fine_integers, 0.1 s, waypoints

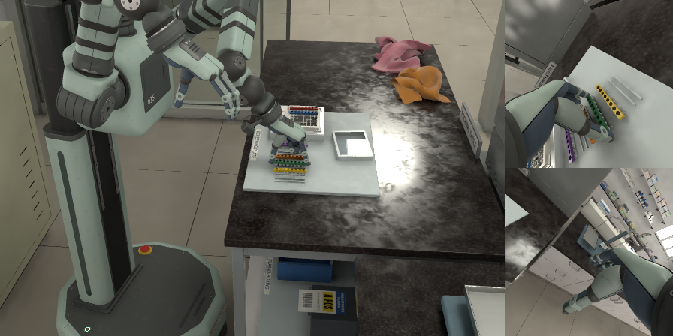R 426 -396 347, 0 0 -100, 100 0 0, 81, tips 13 -10 103, 18 89 104, 3 90 105, -11 90 102. L 476 -18 29, 1 1 -100, -98 -22 -1, 52, tips 13 7 104, 13 -81 106, 5 -36 59, -8 -34 52. Base. Camera 781 -1226 797, -27 80 -54, 95 31 -1
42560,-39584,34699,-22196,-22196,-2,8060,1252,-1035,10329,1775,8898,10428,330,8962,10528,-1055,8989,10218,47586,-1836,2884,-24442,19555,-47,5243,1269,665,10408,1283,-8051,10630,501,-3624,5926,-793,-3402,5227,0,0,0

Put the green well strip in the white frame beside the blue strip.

42577,-39530,34719,-22205,-22208,-2,8060,1251,-1032,10330,1776,8896,10428,329,8961,10529,-1056,8988,10219,47543,-371,6741,-24440,19552,-41,3785,1277,198,10590,1281,-7973,10626,500,-3627,5753,-794,-3399,5166,-7,3,-1
